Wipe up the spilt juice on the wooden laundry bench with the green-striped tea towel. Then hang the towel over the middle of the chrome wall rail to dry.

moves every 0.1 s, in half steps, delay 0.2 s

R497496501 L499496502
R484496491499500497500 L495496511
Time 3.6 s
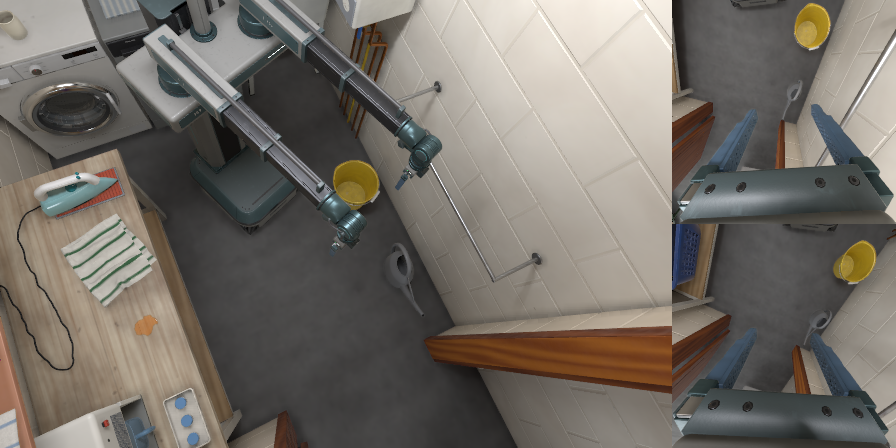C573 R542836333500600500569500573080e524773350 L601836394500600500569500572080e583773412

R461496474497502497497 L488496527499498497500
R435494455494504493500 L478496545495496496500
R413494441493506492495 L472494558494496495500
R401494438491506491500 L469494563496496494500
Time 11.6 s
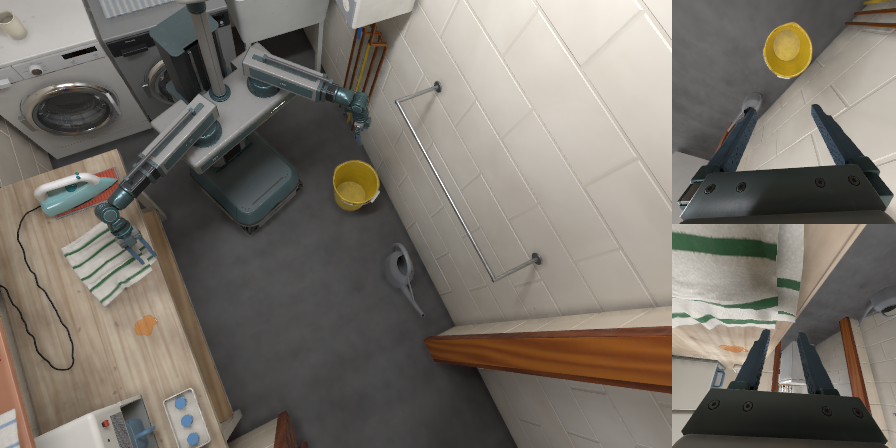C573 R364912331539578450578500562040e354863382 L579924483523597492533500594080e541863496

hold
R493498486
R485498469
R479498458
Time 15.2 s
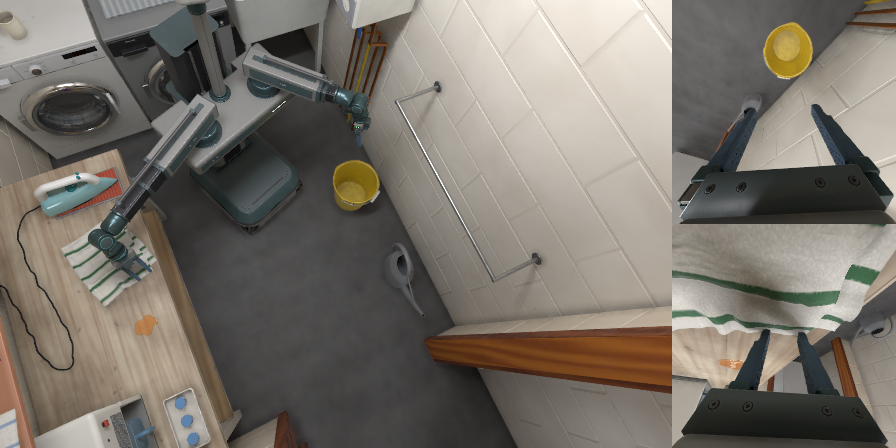C573 R360919316534587465572500569040e351864360 L579925483523597492533500594080e541864496

R500498500499498502500
R500498500499498502490
hold
R502498501500500500490
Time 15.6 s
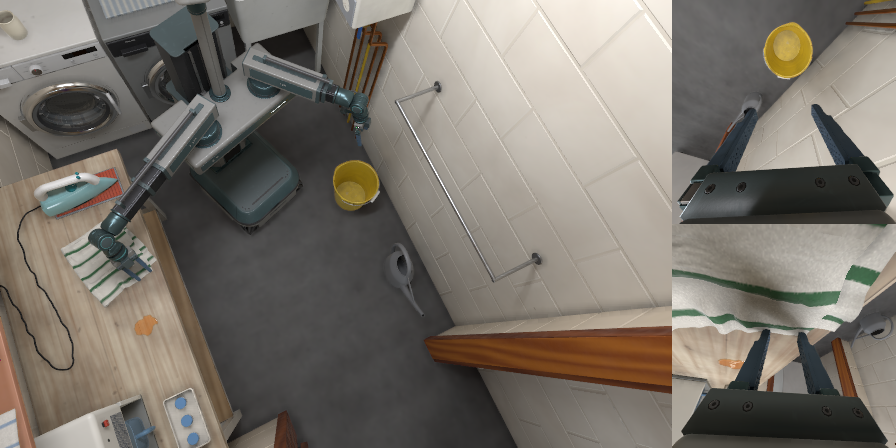C573 R360919316534587465572500570040e351864360 L579925483523597492533500594080e541864496

hold
R501500503500500500490
R501500503500500500490
R503498503500500500490
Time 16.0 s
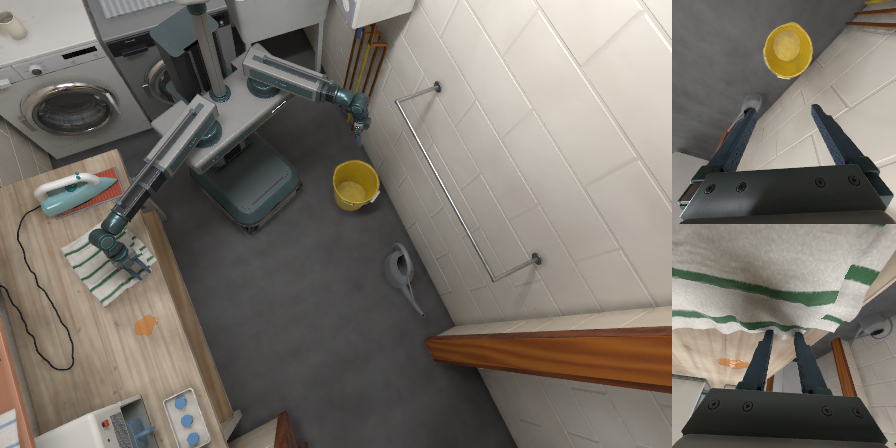C573 R360919316534587465572500570028e351864360 L579925483523597492533500594080e541864496

R502498501500500500490
R502498501500500500491
R501492498495504496495
R502484495491510491500
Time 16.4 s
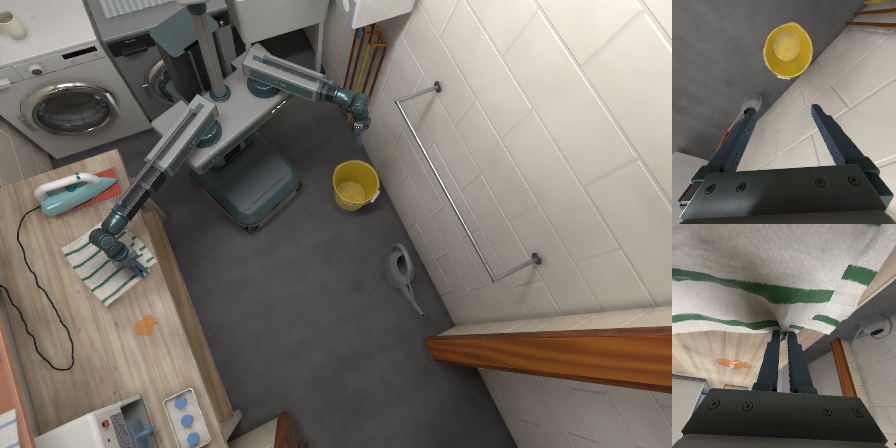C573 R360919317534587465572500570007e351864360 L579925483523597492533500594080e541864496

R501474492484516486500
R500466489481520485500
R499466482482524486500
R499470473485526489500
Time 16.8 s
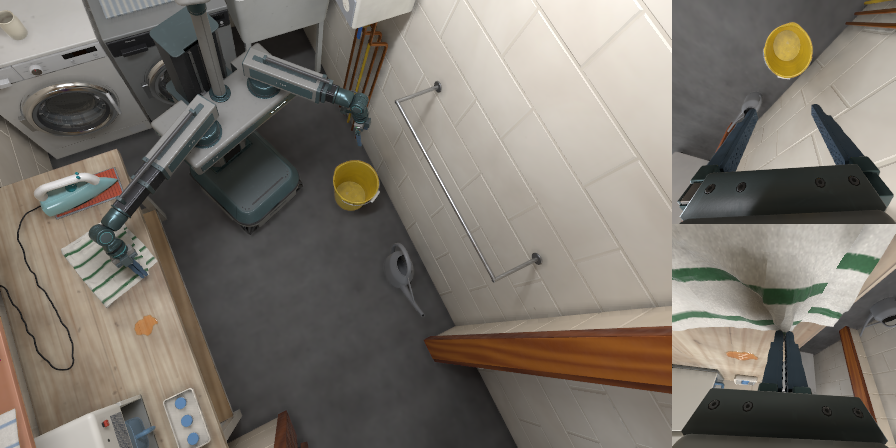C573 R360915315536581455578500563003e351864364 L579925482523597492533500594080e541864496

R498476466488528492500
R499482462491532496500
R499488462495534498500
R496490465495534498500
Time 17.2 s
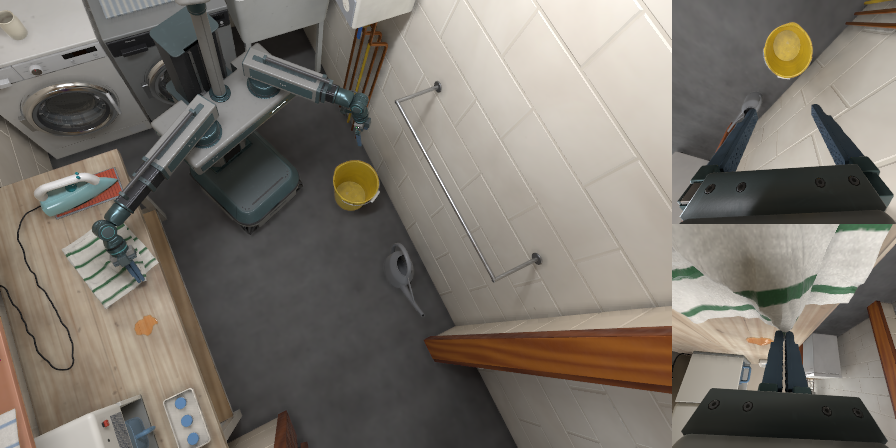C573 R360910309531573439589500546003e352864368 L579925482523597492533500594080e541864496

R497492468496534500500
R498494471497534501500
R498496475500532500500
R496498479500532500500
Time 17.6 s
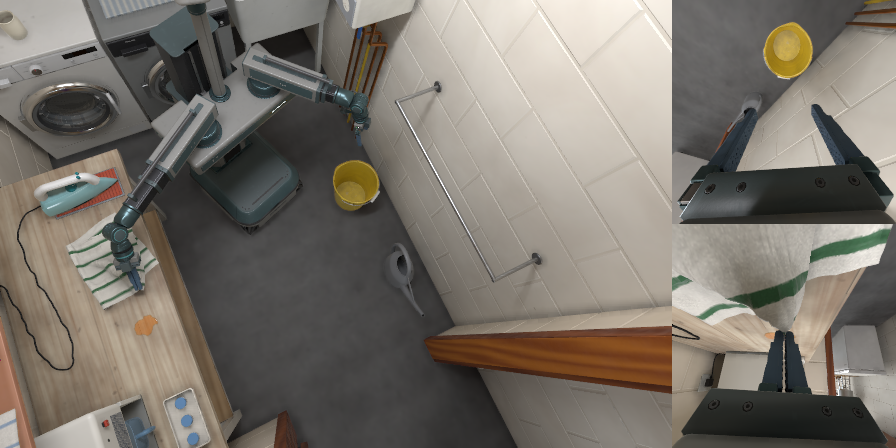C573 R359909301515571431598500521003e360864366 L579925482523597492533500594080e541864496

R497498483500534500500
R498500486500534500500
R497502488503534499500
R499506488504532500500
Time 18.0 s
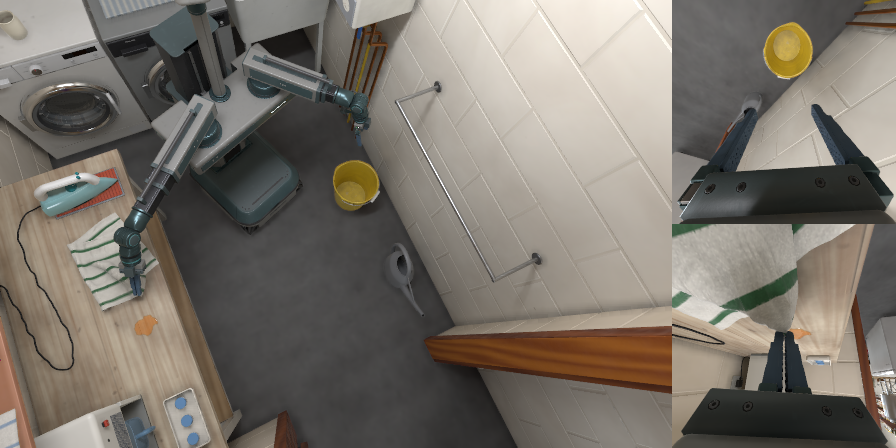C573 R359909296497571430600500496003e369864363 L579925482523597492533500594080e541864496

R500514485510526498500
R502522481515518496500
R500522480517510497500
R500518485515502496500
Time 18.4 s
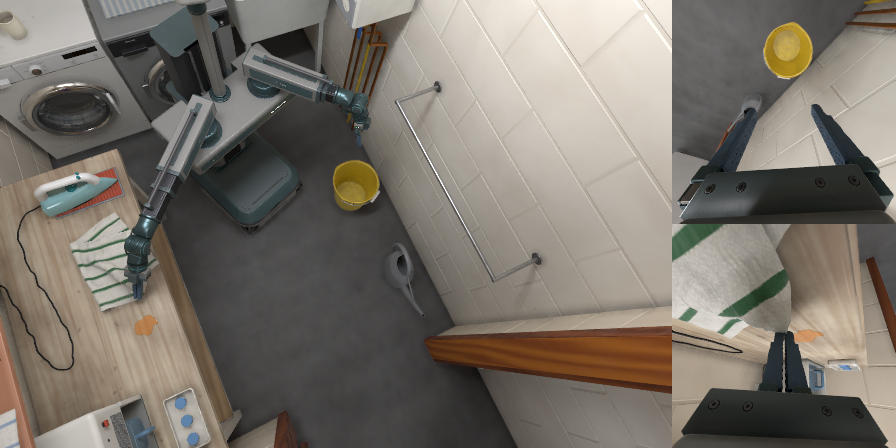C573 R358912293483575436597500475003e376864358 L579925482523597492533500594080e541864496

R501510494
R500502500503500499500
R501498503
hold
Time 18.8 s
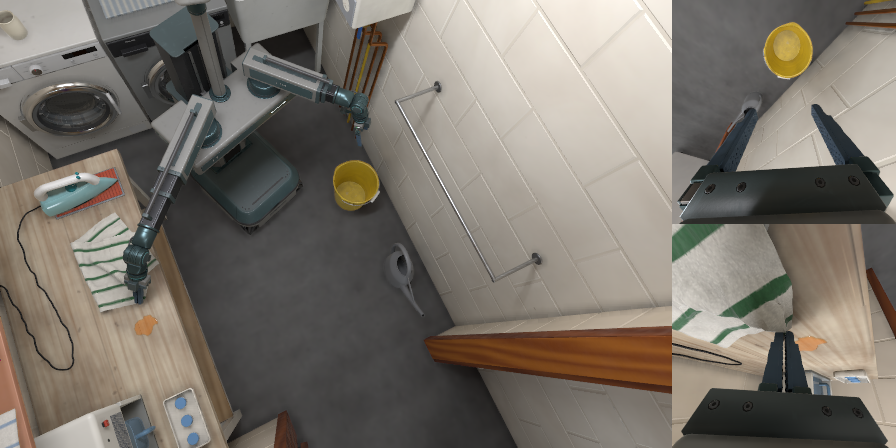C573 R358915290484581443596500473003e376864349 L579925482523597492533500594080e541864496

R503498499
R515508487508498497500
R529518474516494494500
R542518455517492497500
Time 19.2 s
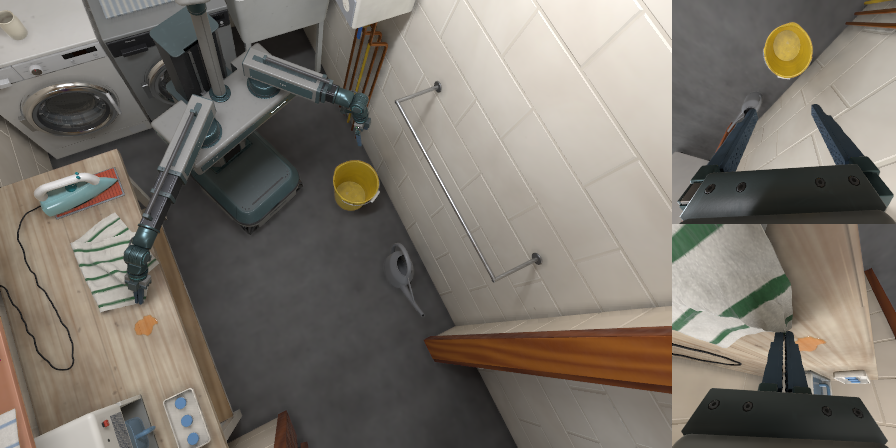C573 R359915289484581444596500473003e376864349 L579925482523597492533500594080e541864496

R550512442512490497500
R548506432507490499500
R540500426503492499500
R538500421501492498500
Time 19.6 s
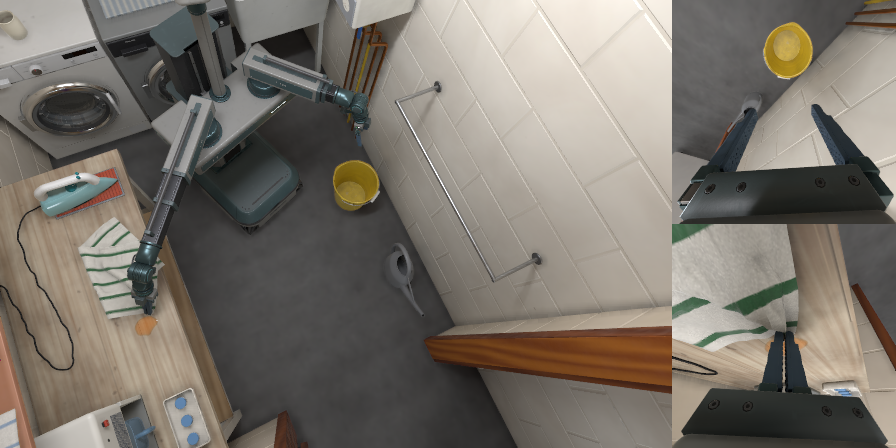C573 R368919278490587452598500479003e380864334 L579925482523597492533500594080e541864496

R537500418500492500500
R538500416500492500500
R539500414498494499500
R533500412499494497500
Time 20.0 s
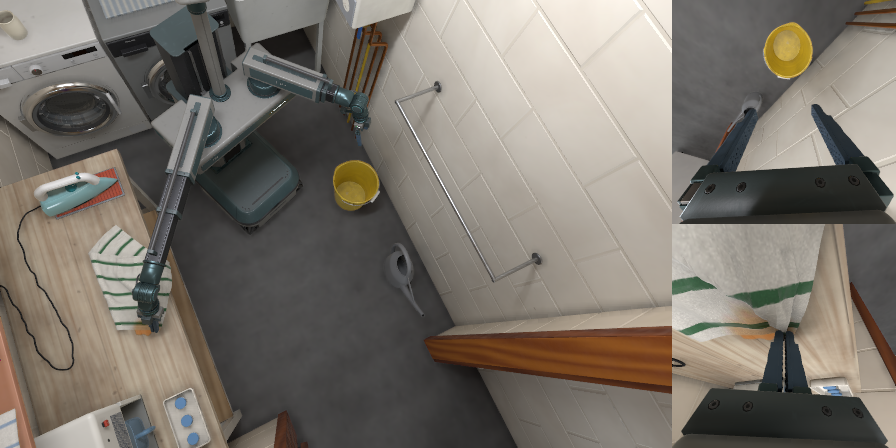C573 R376919262492588453599501485003e385864317 L579925483523597492533500594080e541864496

R521500413
R485500432498500499500
R449500457498506499500
R431500502498508499500
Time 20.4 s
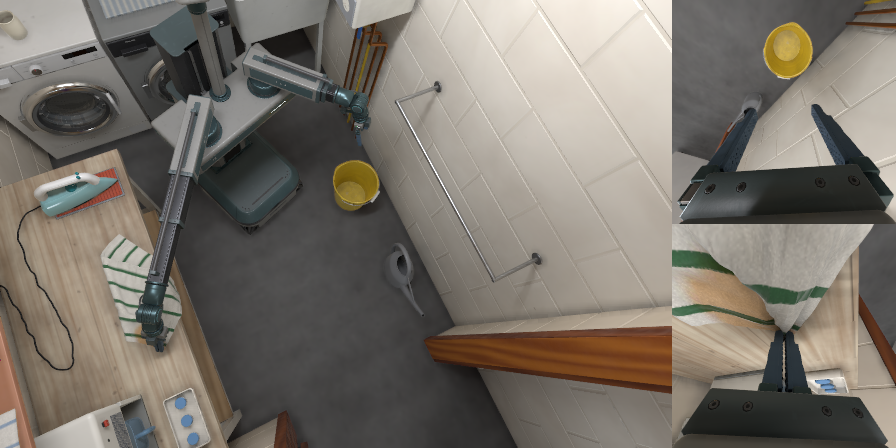C573 R382919244494588453599500488003e389864300 L579925483523597492533500594080e541864496

R430500543500510500500
R435500572499510502500
R443500582501508503500
R451500585502508501500
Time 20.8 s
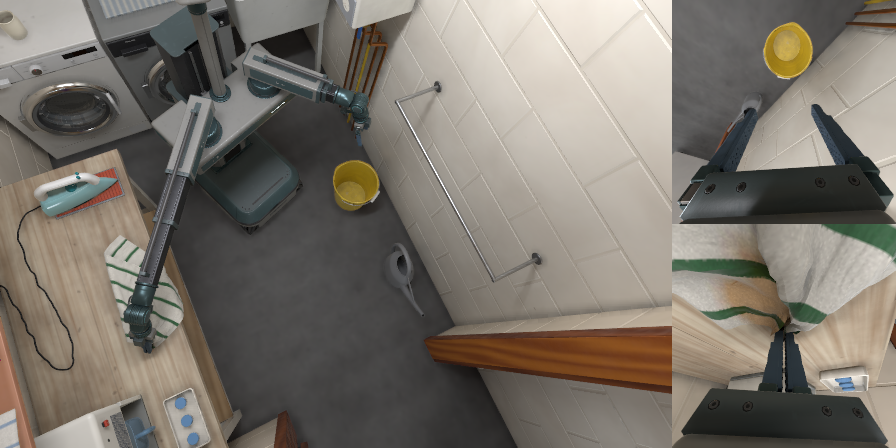C573 R370919247492587452598499482003e380864299 L579925483523597492533500594080e541864496

R456500588502508501500
R463500591502508501500
R474500591502508501500
R495500590
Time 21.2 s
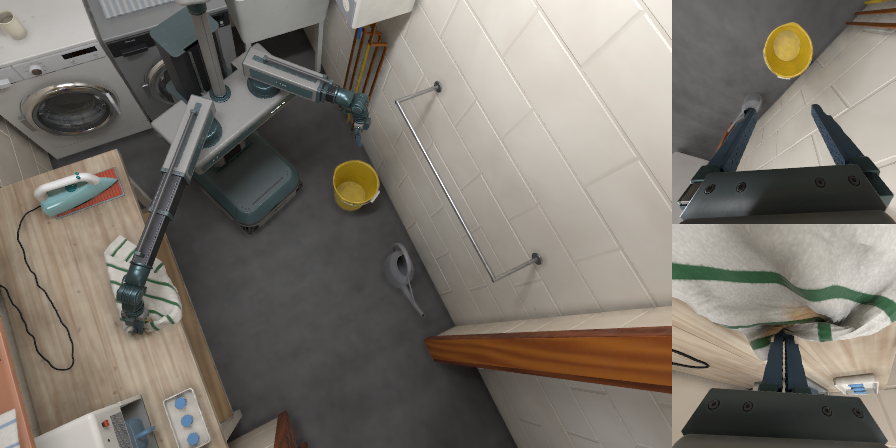C573 R360919264489587452597500477003e374864316 L579925482523597492533500594080e541864496

R519500581502500501500
R549500553502494501500
R571500519503490499500
R567500478501490498500
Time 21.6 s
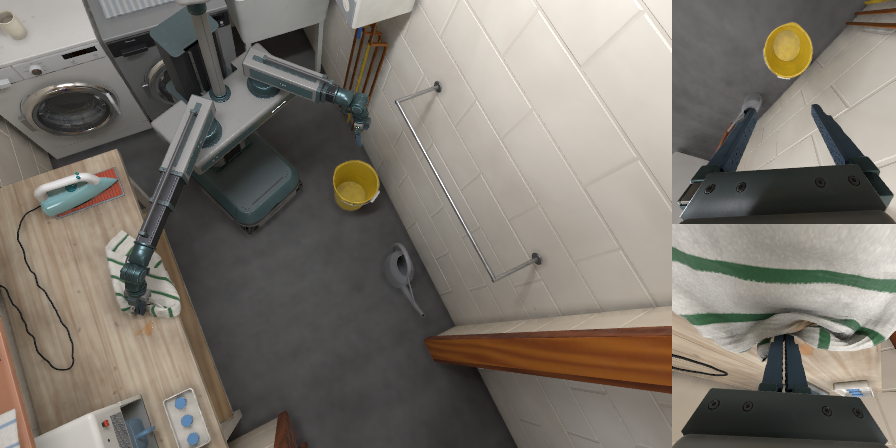C573 R362919281488587453597500475003e375864333 L579925483523597492533500594080e541864496

R558500445501490498500
R549500425500490500500
R543500419500492500500
R541500418501492498500
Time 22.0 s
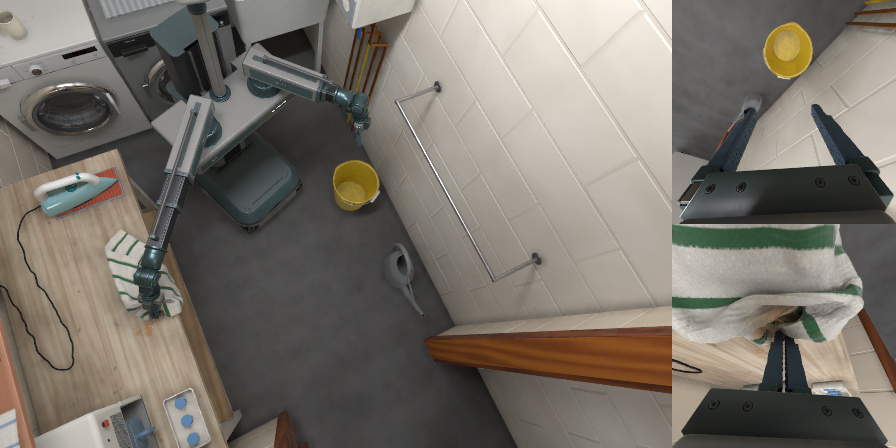C573 R375919274491588453598500483003e384864330 L579925483523597492533500594080e541864496

R540500417501492498500
R540500415498492499500
R533500416498494499500
R503500425
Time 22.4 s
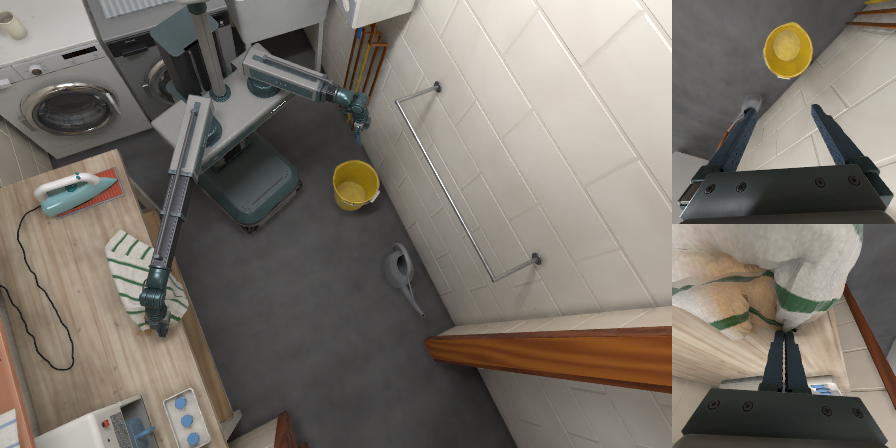C573 R384919257494588453599500488003e390864313 L579925483523597492533500594080e541864496

R472500441498502499500
R447500487498508499500
R434500534500510500500
R433500566500510500500
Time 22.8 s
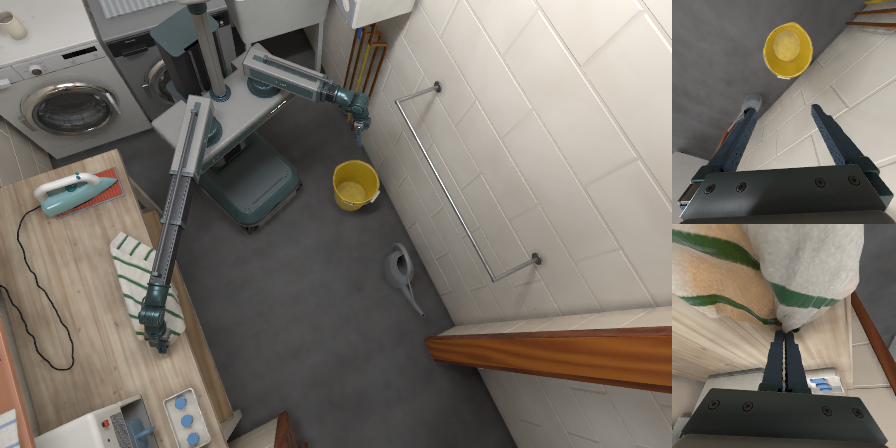C573 R383919244495588452599500489003e390864299 L579925483523597492533500594080e541864496

R441500579500508500500
R447500584502508501500
R453500586502508501500
R456500588502510501500
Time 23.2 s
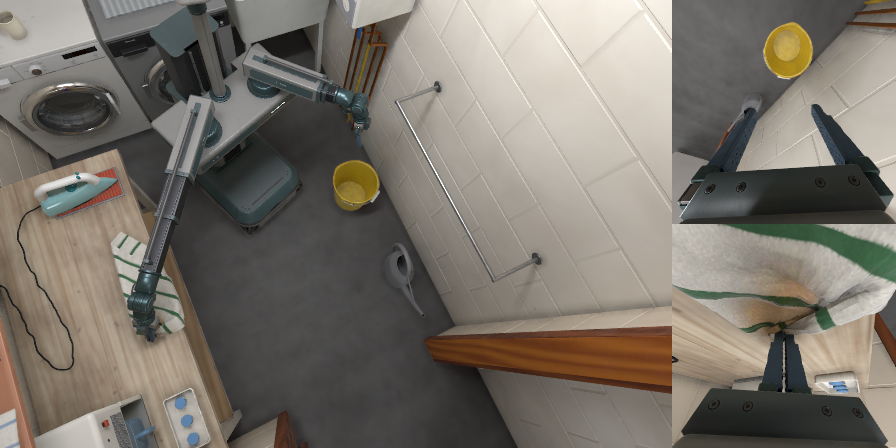C573 R371919257492587452598499483003e382864310 L579925482523597492533500594080e541864496

R461500588502508501500
R462500584502508501500
R467500577502508501500
R473500565502506501500
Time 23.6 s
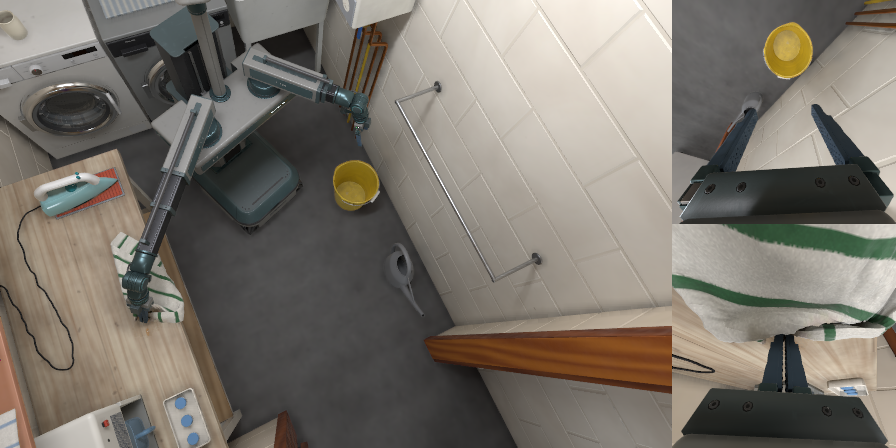C573 R363919275489587452597499477003e377864327 L579925483523597492533500594080e541864496

R481500548502504501500
R490500528
R494500513502502501500
hold
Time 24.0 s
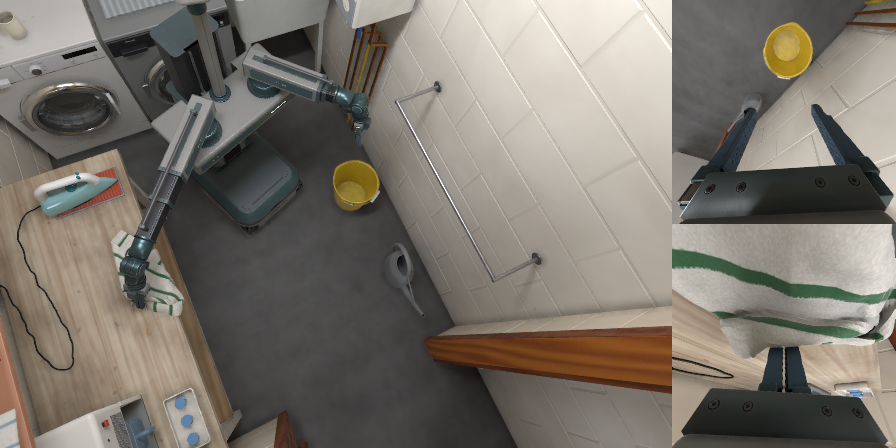C573 R359919286488587453596500474003e374864339 L579925483523597492533500594080e541864496

hold
hold
hold
hold
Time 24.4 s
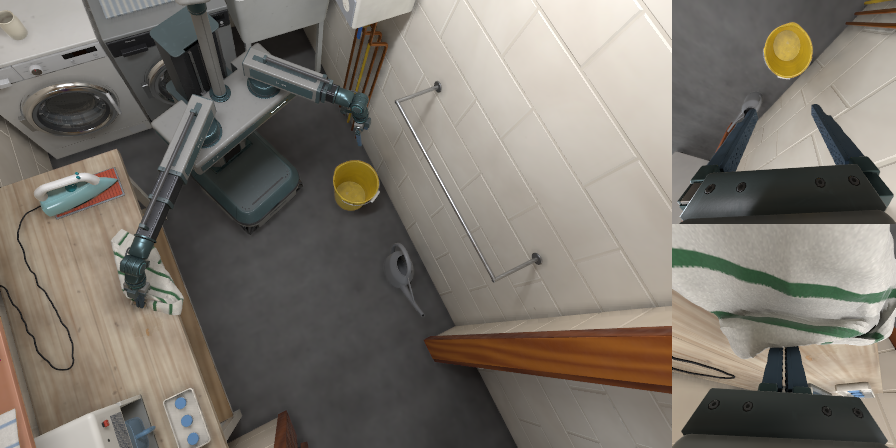C573 R359919286487587453596500473003e374864340 L579925483523597492533500594080e541864496

hold
hold
hold
hold
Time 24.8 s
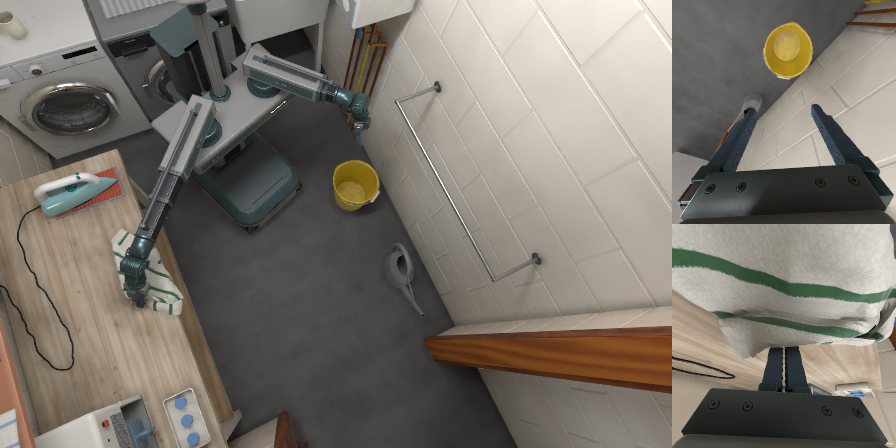C573 R359919286487587453596500473003e374864340 L579925483523597492533500594080e541864496

hold
hold
hold
R499500488
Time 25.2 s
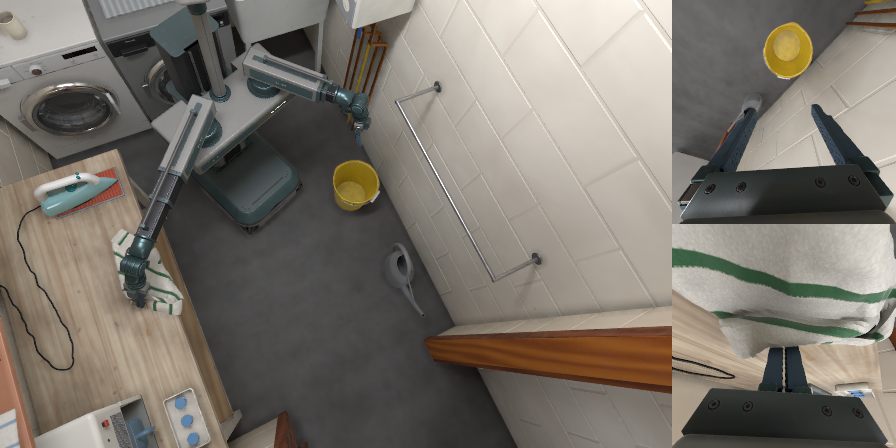C573 R359919286487587453596500473003e374864340 L579925483523597492533500594080e541864496

R500500471502498501500
R502500451
R506500437501498498500
R511500431501496498500
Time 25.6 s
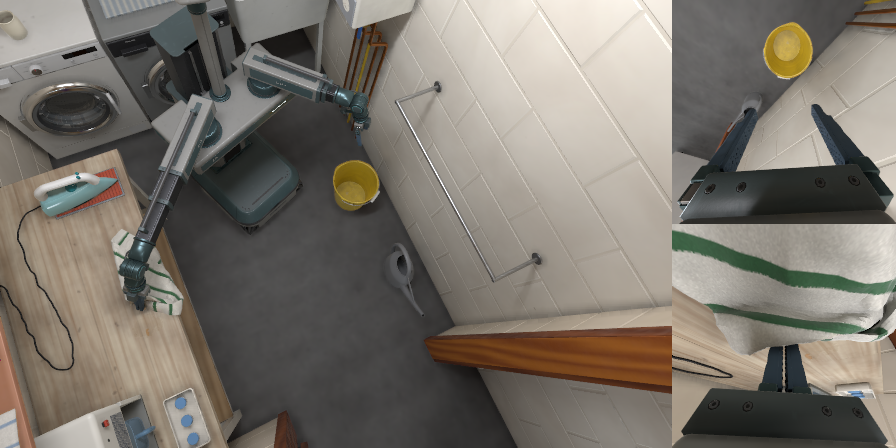C573 R359919283487588454597501474003e374864337 L579925483523597492533500594080e541864496

R516502430500494500500
R518502431
R520502430500496500500
R523500429500494500500
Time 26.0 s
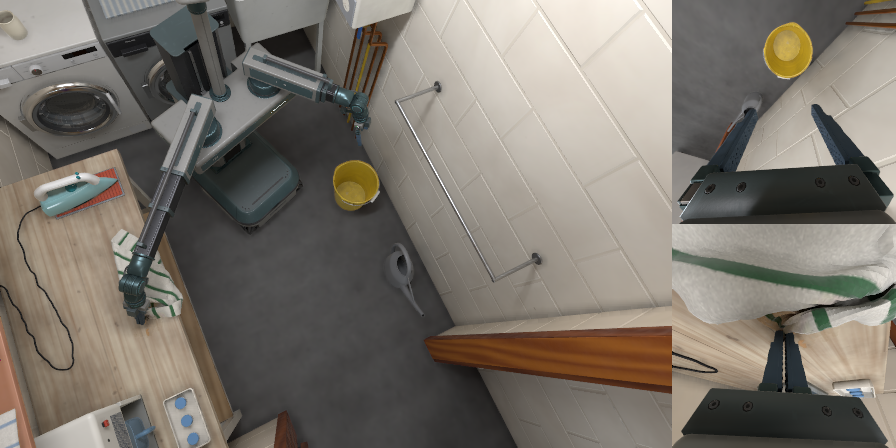C573 R362919269488588454597501477003e375864323 L579925483523597491533500594080e541864496

R524500427499494497500
R526502428499494497500
R528502429
R531502431500494500500
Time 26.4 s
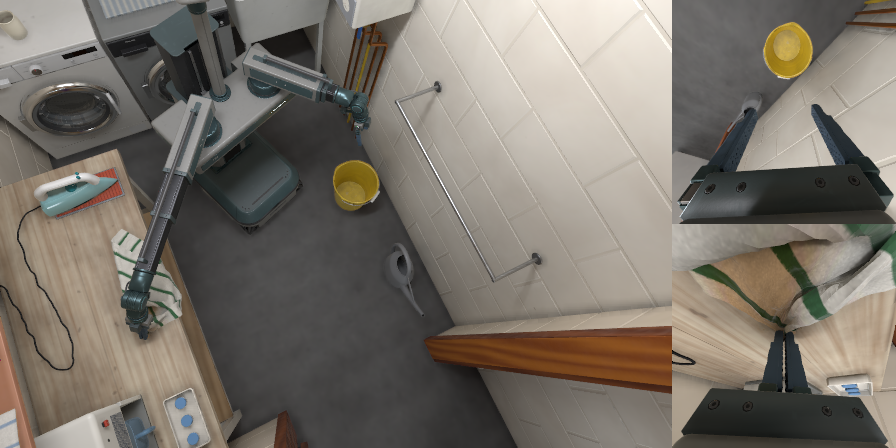C573 R366919256490588453598500480003e377864310 L579925483523597491533500594080e541864496

R532502433500494500500
R539502438499494497500
R544502452499494497500
R530502492
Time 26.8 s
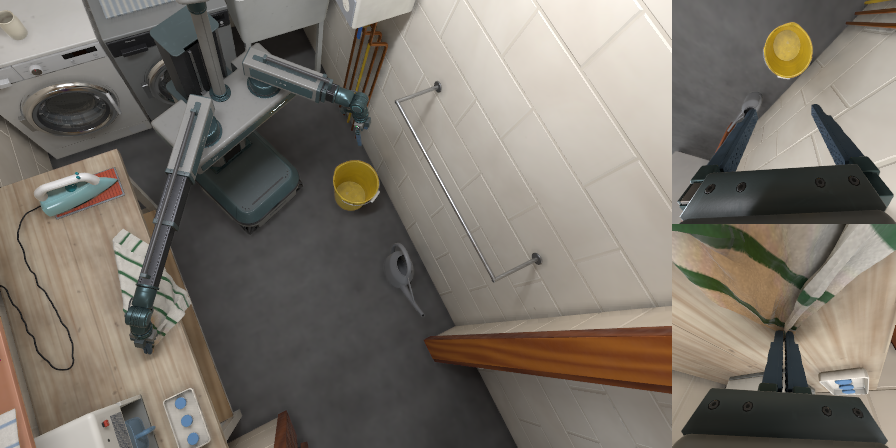C573 R372919243491588454599501484003e381864297 L579925483523597491533500594080e541864496

R513502530
R492502556501502498500
R473502565503504499500
R462502566503506499500
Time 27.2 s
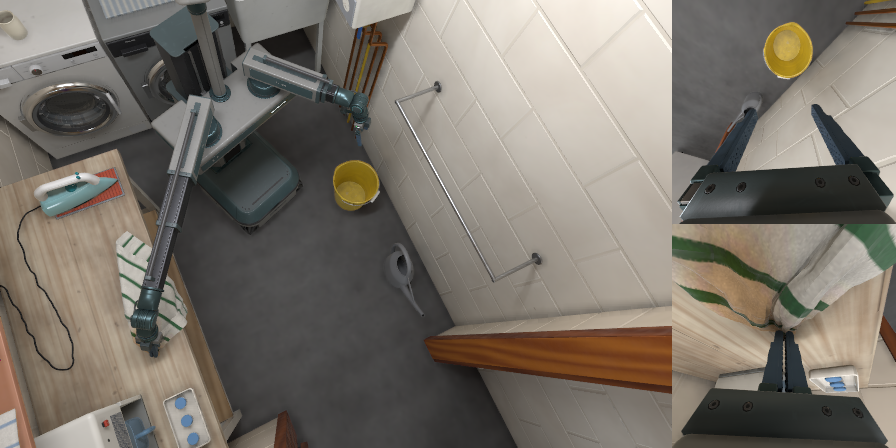C573 R377919243493587452599501486003e385864296 L579925483523597492533500594080e541864496

R458502564503506499500
R458502564504506500500
R460502565504506500500
R460502565504508500500
